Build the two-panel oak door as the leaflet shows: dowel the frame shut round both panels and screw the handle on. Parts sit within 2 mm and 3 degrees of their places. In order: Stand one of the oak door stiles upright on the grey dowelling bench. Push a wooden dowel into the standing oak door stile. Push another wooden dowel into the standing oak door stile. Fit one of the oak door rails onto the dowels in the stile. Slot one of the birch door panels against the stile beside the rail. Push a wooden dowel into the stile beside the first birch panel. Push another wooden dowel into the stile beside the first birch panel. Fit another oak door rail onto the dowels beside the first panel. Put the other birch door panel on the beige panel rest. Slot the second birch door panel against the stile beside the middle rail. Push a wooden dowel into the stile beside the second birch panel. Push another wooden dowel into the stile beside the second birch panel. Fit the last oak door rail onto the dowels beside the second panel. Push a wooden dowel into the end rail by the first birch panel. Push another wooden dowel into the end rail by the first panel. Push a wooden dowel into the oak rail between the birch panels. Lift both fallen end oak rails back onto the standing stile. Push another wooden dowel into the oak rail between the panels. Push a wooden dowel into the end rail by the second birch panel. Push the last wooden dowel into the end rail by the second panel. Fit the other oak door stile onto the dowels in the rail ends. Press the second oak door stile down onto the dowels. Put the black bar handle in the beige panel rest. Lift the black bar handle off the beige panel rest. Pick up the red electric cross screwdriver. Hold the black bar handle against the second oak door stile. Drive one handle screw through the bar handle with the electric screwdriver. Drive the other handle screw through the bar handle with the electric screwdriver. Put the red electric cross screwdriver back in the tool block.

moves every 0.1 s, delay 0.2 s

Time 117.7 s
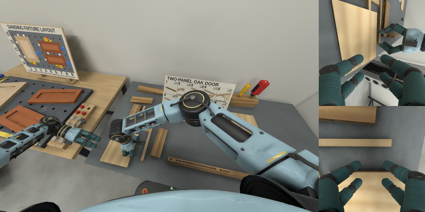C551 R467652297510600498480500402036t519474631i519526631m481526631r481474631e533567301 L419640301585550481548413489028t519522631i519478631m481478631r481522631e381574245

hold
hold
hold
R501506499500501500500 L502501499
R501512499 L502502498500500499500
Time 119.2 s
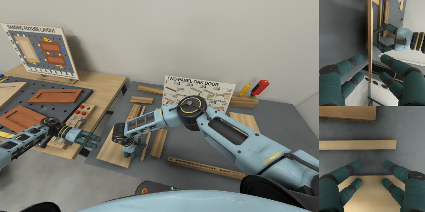C551 R468660297510599498478500402036t519474631i519526631m481526631r481474631e532571299 L419640301585549481547413489028t519522631i519478631m481478631r481522631e382575246

hold
hold
hold
L508505498
Rr500499501 L517510496
L523514495499500499500
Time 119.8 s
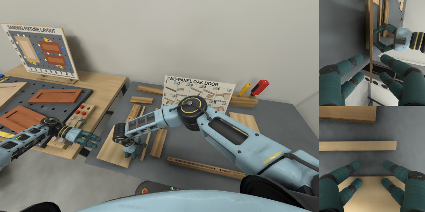C551 R468660297509600498478500402036t519474631i519526631m481526631r481474631e532572300 L418640301585549481547413489028t519522631i519478631m481478631r481522631e381575246

L525514494
Rm500501501 L524514494
L523513494
Rm500501501 L517508496
Rm500501501
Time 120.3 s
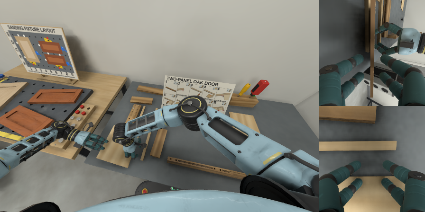C551 R468660297509600498478500402036t519474631i519526631m481526631r481474631e532572300 L428646299586548480547412490028t519522631i519478631m481478631r481522631e382578246

Rm500501501
Rm500501502r500499502
L500500500
hold
Rm500502501
Lt500495500i500505500m500505500r500495500
Rr500498500
Lt500495500i500505500m500505500
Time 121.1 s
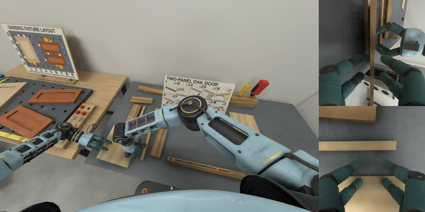C551 R468660297509600498478500402036t519474631i519526631m481526632r481475632e532572300 L431648298586548481547412490028t519522631i519478631m481478631r481522631e383579246

Lt500495500i500505500m500505500r500495500
Lt500495500i500505500m500505500r500495500
Lt500495500i500505500m500505500r500495500
Lt500495500i500505500m500505500r500495500
Lt500495500i500505500m500505500r500495500
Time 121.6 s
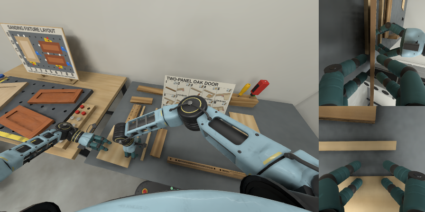C551 R468660297509600498478500402036t519474631i519526631m481525631r481474631e532572300 L431648298586548481547412490013t519514631i519485631m481485631r481515631e383579246

Rm500503500 Lt500495500i500505500m500505500r500495500
Lt500499500i500505500m500505500r500495500
Lt500498499i500502499m500502499r500499499
Lt500488494i500517492m500517492r500484492
Rr500497501 Lt500477487i500530480m500530480r500470480
Lt500472482i500538470m500538470r500462471
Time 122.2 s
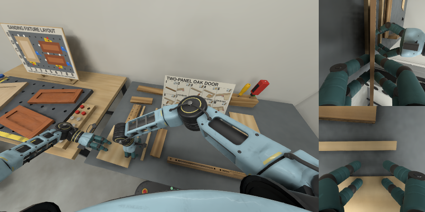C551 R468660297509600498478500402036t519474631i519526631m481526631r481475631e532572300 L431648298586548481547412490003t519510632i519490632m481490632r481510632e383579246

hold
Rm500503501
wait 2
R512491497t500490500i500510500m500514501r500485500
R524477495m500516501r500483500
R537461493m500511500r500488500
R546452493500499500500m500502499r500498500 L501497499
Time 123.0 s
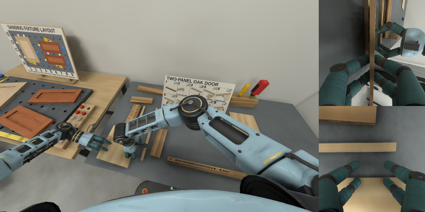C551 R471657296510600498478500402049t519467631i519532631m481535632r481465631e535569301 L431648298586548481546412490000t519508630i519492631m481492631r481508630e383579245

R549446498500498500500m500497499r500503500 L498489499499499501500
R549443505500496500500 L493480500496498501500
R544441515500494501500m500498500 L490473501490495500500
R540439522500492501500 L488470502483492500500
R537438527499491502500 L489468502475489499500
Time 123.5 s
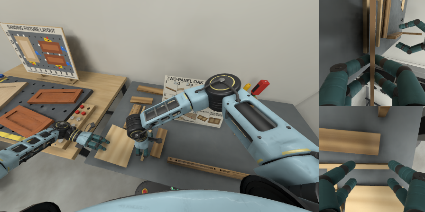C551 R490636297508600499482501402055t519464631i519536631m481536631r481463631e556554309 L429643298586547480547412495000t519507630i519492631m481492630r481508630e381576244

R536438530499490502500 L490467502468486499500
R536438531500490502500 L491467501464485499500
R535437531500490502500e543470487 L491468501462484500500
R535437530500490502500 L492469501462485500500
R535437530500490502500 L493470501461486500500
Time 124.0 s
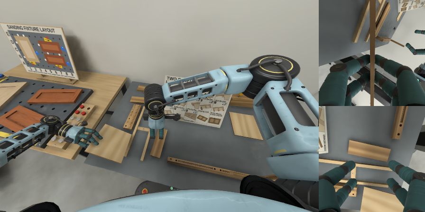C551 R503613308504600500494500400055t519464631i519536631m481536631r481463631e574543308 L424631299589539479545418537000t519507630i519492631m481492630r481508630e380573244

R535437530500490502500 L495472500461487500500
R534441529500490502500 L496474500460488501500
R525457521500493501500 L496475500460489501500
L498476501461489501500
L506478505465489500500
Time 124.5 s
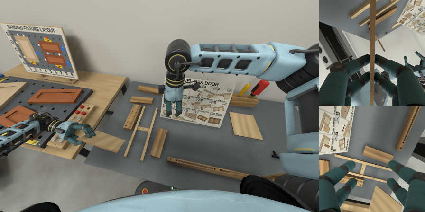C551 R518585322500600500509500400055t519464631i519536631m481536631r481463631e591533300 L421617300594527478532460586000t519507630i519492631m481492630r481508630e379569244

L516479509470488498500
L532482516479487496500e499496501
L546484522487486494500
L558486529493484493500
L565487532497483492500
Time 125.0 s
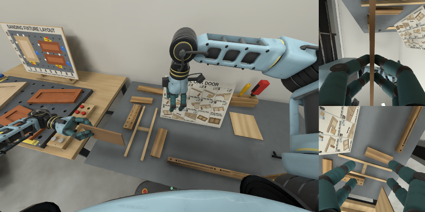C551 R519583323500600500510500401055t519464631i519536631m481536631r481463631e592532299 L427610304597518484517496598000t519507630i519492630m481492630r481508630e379568243

L568487533499483492500
L565488531500484492500
L546491522500488494500
L525495511
L509498503501496499500
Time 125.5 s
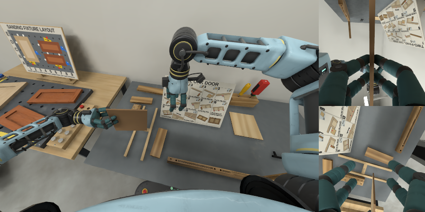C551 R519583323500600500510500400055t519464631i519536631m481536631r481463631e591532299 L453604318600507505495500600000t519507630i519492631m481492630r481508630e380571246

hold
hold
hold
Lt500475484i500537470
hold
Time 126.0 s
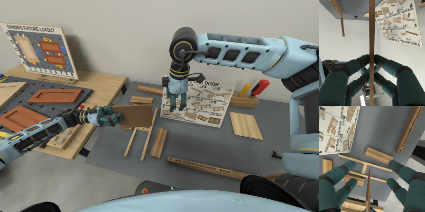C551 R519583323500600500510500401055t519464631i519536631m481536631r481463631e592532299 L457604320599505510490500600000t519507630i519492631m481492630r481508630e381572247

R501500499
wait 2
B499498499
B495493496
B490484492
B484476488
B479468484
B475461480
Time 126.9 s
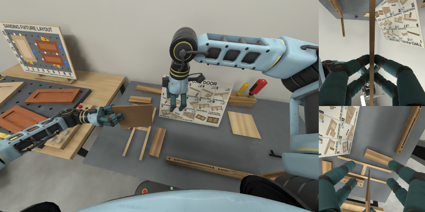C551 R519583322501600500510500401055t519464631i519536631m481536631r481463631e594532298 L458604320599505510490500600000t519507630i519492630m481492630r481508630e382572246

B471455477
B467450475
B464446473
B462443471
B461442470
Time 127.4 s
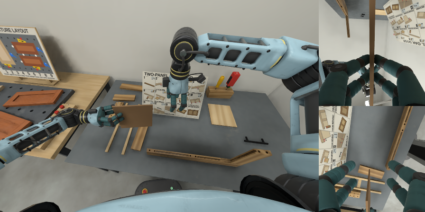C551 R519583322500600500510500400055t519464631i519536631m481536631r481463631e592532298 L458604320599505509490500600000t519507630i519492630m481492630r481508630e381572246

B461442470
B462443471
B464445472
B466448473
B469453476
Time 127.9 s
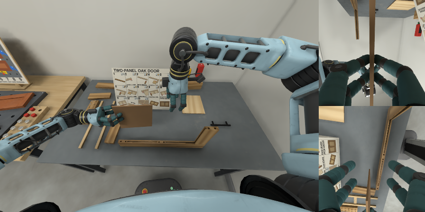C551 R518583323500600500510500401055t519464631i519536631m481536631r481463631e591532299 L457603320599505509491500600000t519507630i519492630m481492630r481508630e380572247

B472458479
B477465482
B482472485
B487480490
B493488494
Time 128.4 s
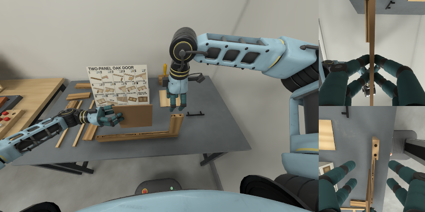C551 R518583323500600500510500401055t519464631i519536631m481536631r481463631e590532300 L457603320599506510490500600000t519507630i519492630m481492630r481508630e379572247

hold
hold
hold
hold
hold
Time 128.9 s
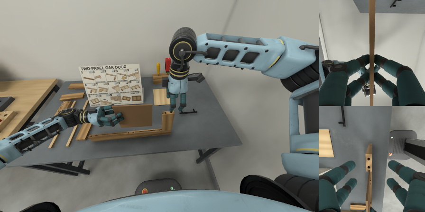C551 R518583323500600500510500401055t519464631i519536631m481536631r481463631e591532299 L457604320599505510490500600000t519507630i519492630m481492630r481508630e380572247

hold
hold
hold
hold
hold
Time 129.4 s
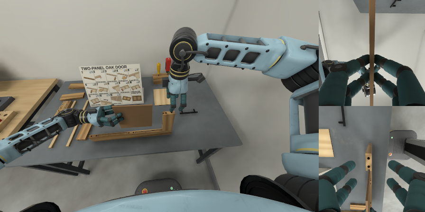C551 R518583323500600500510500401055t519464631i519536631m481536631r481463631e591532299 L457603320599505510490500600000t519507630i519492630m481492630r481508630e380572247

hold
R490523495 L507510498
R481544493 L514521497t500475485m500537470
R481543493 L518528498
R489525496 L519526499
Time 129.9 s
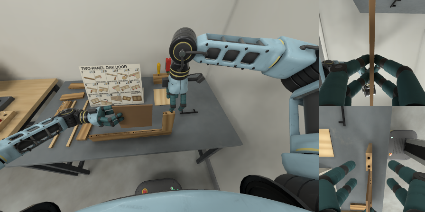C551 R518585323500600500510500400055t519464631i519536631m481536631r481463631e591533300 L457604320599505510490500600000t519507630i519492630m481492630r481508630e381573247

L514517499
hold
hold
hold
hold
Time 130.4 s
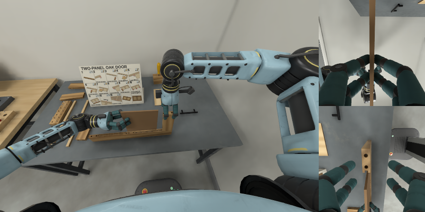C551 R513596321500600500510500401055t519464631i519536631m481536631r481464631e587537302 L464614320599505509491500600000t519507630i519492630m481492630r481508630e384578250

hold
L505502500
L509505501500501499500
L512508502
L512508502500501499500
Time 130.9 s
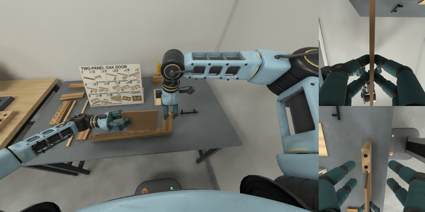C551 R513596321500600500510500401055t519464631i519536631m481536631r481464631e587537302 L464614320599505510490500600000t519507630i519492630m481492630r481508630e384578250

L508506501
hold
hold
hold
hold
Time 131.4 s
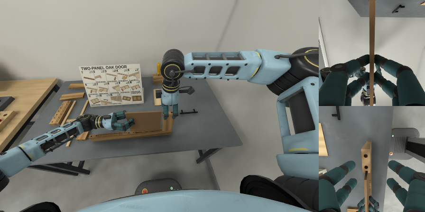C551 R513596321500600500510500401055t519464631i519536631m481536631r481464631e587537302 L468617321600504508492500600000t519507630i519492630m481492630r481508630e386581252

L503499498
L505499498500500499500
L507499499
L508499499
L507499499
hold
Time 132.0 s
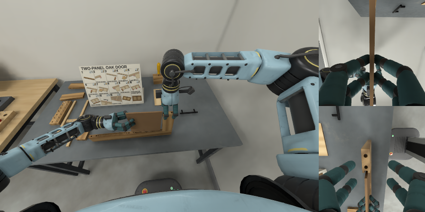C551 R513596321500600500510500401055t519464631i519536631m481536631r481464631e587537302 L469617320600504508492500600000t519507630i519492630m481492630r481508630e386582252

hold
L501499499
hold
Lt500476486i500538469r500463471
L501501499500500499500
L502503499500500498500
L503506499500500497500
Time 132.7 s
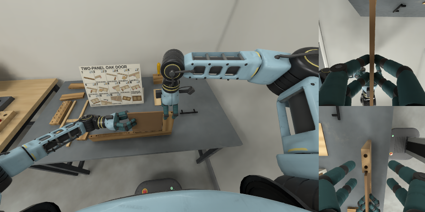C551 R513596321500600500510500401055t519464631i519536631m481536631r481464631e587537302 L470617321600504508492500600000t519508630i519492630m481492630r481508630e387582253

L504507500501500496500
L504507500501500496500
L503506500
L502505499
L501505499
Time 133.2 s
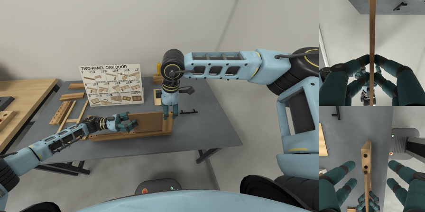C551 R513596321500600500510500401055t519464631i519536631m481536631r481464631e587537302 L471620321600499508492500600000t519508630i519492630m481492630r481508630e389585254

L501506498
L501508499
L501509499
L501508500499500500500t500473483i500537471m500537471
hold
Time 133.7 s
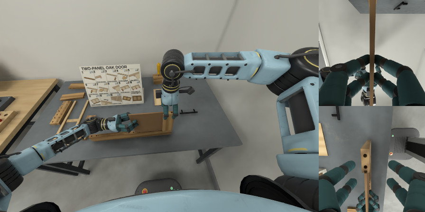C551 R513596321500600500510500401055t519464631i519536631m481536631r481464631e587537303 L471621321600498508492500600000t518508630i519493630m481492630r481508630e390586255

L501508499
L501508499
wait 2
L501505499
L500502499
L500499499500500501500
L500497499500500501500
L500498499
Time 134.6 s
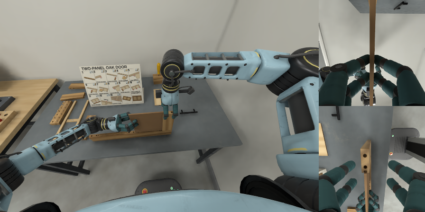C551 R513596322500600500510500401055t519464631i519536631m481536631r481464631e587537303 L471620322600498508492500600000t518507630i519492630m481492631r481507630e390586255

L500500499
L501502499
L501505499500500499500
L501507499
L501508499
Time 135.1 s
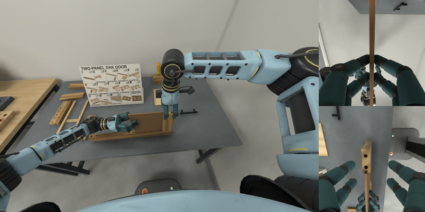C551 R513596321500600500510500401055t519464631i519536631m481536631r481464631e587537303 L471620321600499508492500600000t518507630i519492630m481492630r481508630e390586254

L501508499
hold
L501508499
hold
hold
L501505499
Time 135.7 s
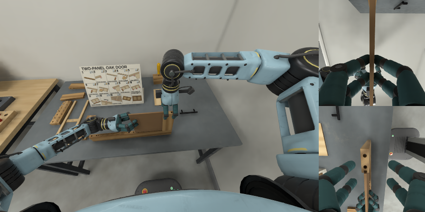C551 R513596322500600500510500401055t519464631i519536631m481536631r481464631e587537304 L471621322600497508492500600000t518507630i519492630m481492630r481508630e390587255

L501502499
L500499498499500501500
L500497498
hold
L501500498
L501502498
L501505498
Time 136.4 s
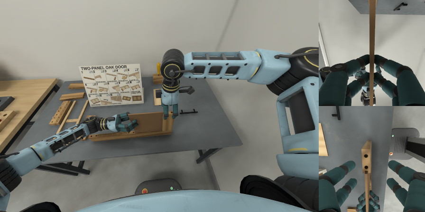C551 R513596321500600500510500401055t519464631i519536631m481536631r481464631e587537302 L471620321600499508492501600000t519507630i519492630m481492630r481508630e389586253

L502506499500499499500
L502506499
hold
L501503498500500500500
hold
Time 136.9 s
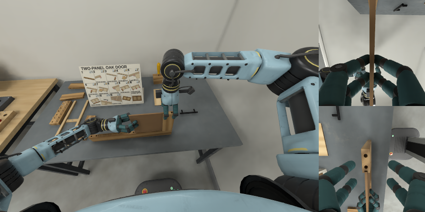C551 R513596321500600500510500400055t519464631i519536631m481536631r481464631e587537303 L472622321600498509491501600000t518507630i519492630m481492630r481508630e390587254

hold
L501499500
hold
hold
L501500499
hold
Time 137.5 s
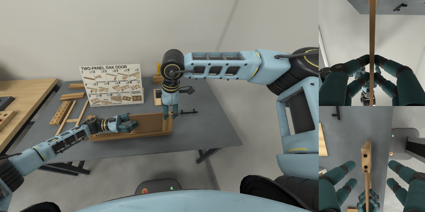C551 R513596321500600500510500401055t519464631i519536631m481536631r481464631e587537303 L472622321600498509491501600000t518507630i519492630m481492630r481508630e390587254

L501499499
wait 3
R501488499 L501499499500500500500t500479488i500530480m500530480r500471480
R501477499 Lt500493497i500511495m500511495r500489495
R501478499 Lt500501500i500499500m500499500r500501500
L498500498t500503500i500497500m500497500r500503500
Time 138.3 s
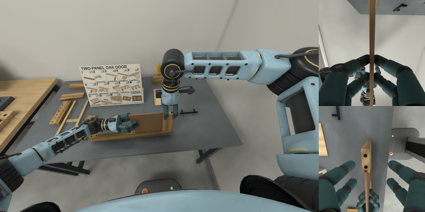C551 R513595321500600500510500401055t519464631i519536631m481536631r481464631e587536302 L472622321600498509491501600000t519507630i519492630m481492630r481508630e390587254

R501496498 L484501497500500501500t500505500i500496500m500496500r500505500
L469501496500500504500t500506500i500495500m500495500r500506500
L460497495499500511500
L461492495499500519500r500503500
L468486495497501529500
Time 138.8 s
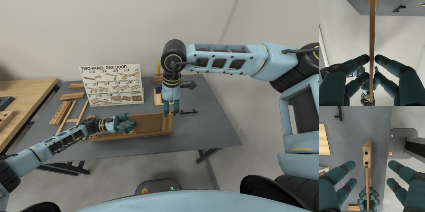C551 R513589321500600500510500401055t519464631i519536631m481536631r481464631e587534302 L465622320600501509491501600011t519514631i519487631m481487631r481514631e387583251

L475482496497501536500
L480480497496501541500
L480480498497500543500
L476483498497500542500
L468488498497500538500
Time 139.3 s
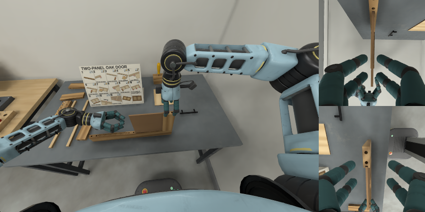C551 R513589321500600500510500401055t519464631i519536631m481536631r481464631e587534302 L453617319589546507492501600014t519516631i519485631m481485631r481516631e379565247

L455496498498500532500
L444503498498500526500
L435510497498500521500
L430514496498500518500
L427516495498500517500
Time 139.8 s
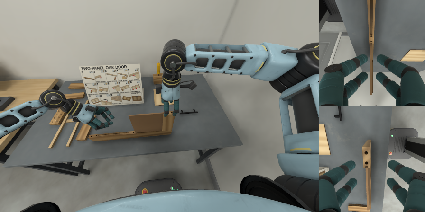C551 R513590321500600500510500401055t519464631i519536631m481536631r481464631e587534302 L437615318559580506491500600014t519516631i519485631m481485631r481516631e377559244

L426517495498500517500
L426517495497500517500
L426518495497500516500
L426517495498500516500
L425517495498500516500
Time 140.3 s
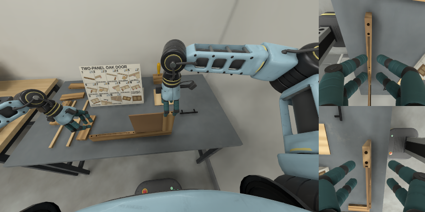C551 R513589321500600500510500401055t519464631i519536631m481536631r481464631e587534302 L406622318538592504490499600014t519516631i519485631m481485631r481516631e376557240

L425517494498500517500
L430517494498500516500
L451512495
L475507497499500507500
hold
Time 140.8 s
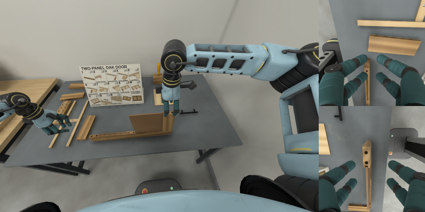C551 R513589321500600500510500401055t519464631i519536631m481536631r481464631e587534302 L374629316516599502490500599014t519516631i519485631m481485631r481516631e376558241

hold
hold
hold
L501499499 B502502500
B507509500
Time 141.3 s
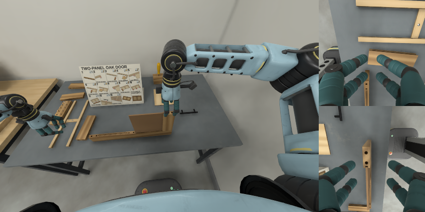C551 R513589321500600500510500401055t519464631i519536631m481536631r481464631e587534302 L367631316510599501490500599014t519516631i519485631m481485631r481516631e376558242

B514519499
B522529499
B529538499
B534545499
B537549499
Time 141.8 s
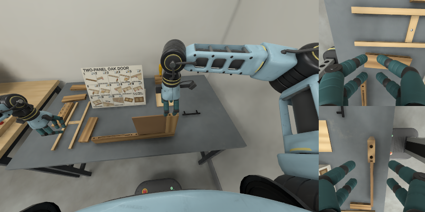C551 R512590322500600500510500401055t519464631i519536631m481536631r481464631e583535305 L366630316510599501490500599014t519516631i519485631m481485631r481516631e372559245

B539551499
B540552498
B538550498
B534545499
R502499499 B530539499
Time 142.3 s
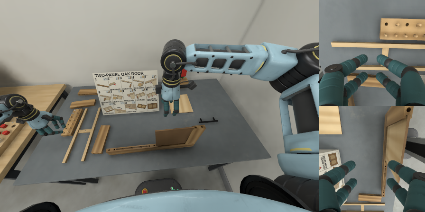C551 R513589321500600500510500401055t519464631i519536631m481536631r481464631e585534304 L367631316511599501490500599014t519516631i519485631m481485631r481516631e374558244

B524532499
B517523499
B509512500
hold
hold
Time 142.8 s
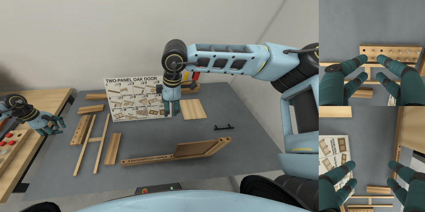C551 R514589320501600500510500400055t519464631i519536631m481536631r481464631e589534301 L368631315511599501490500599014t519516631i519485631m481485631r481516631e378558240

hold
hold
hold
hold
hold
